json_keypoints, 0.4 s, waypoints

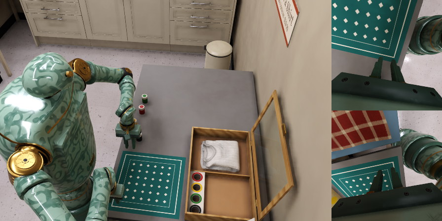R 272 -137 77, 2 11 -99, -100 1 -2, 23. L 282 149 78, 3 -14 -99, -100 0 -3, 23. Base. Camera 579 -725 1261, -10 69 -72, 99 13 -1
{"right": {"points": [270.1, -150.2, 196.4, 293.6, -137.4, 77.4, 250.5, -136.8, 76.8]}, "left": {"points": [278.4, 165.5, 197.3, 260.6, 149.0, 77.8, 303.8, 148.9, 79.2]}, "base": [0.0, 0.0, 0.000]}

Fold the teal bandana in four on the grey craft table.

{"right": {"points": [245.2, -150.4, 179.6, 264.6, -136.9, 60.0, 221.5, -136.2, 60.9]}, "left": {"points": [251.8, 170.5, 179.5, 229.7, 156.5, 60.4, 273.0, 156.2, 60.3]}}
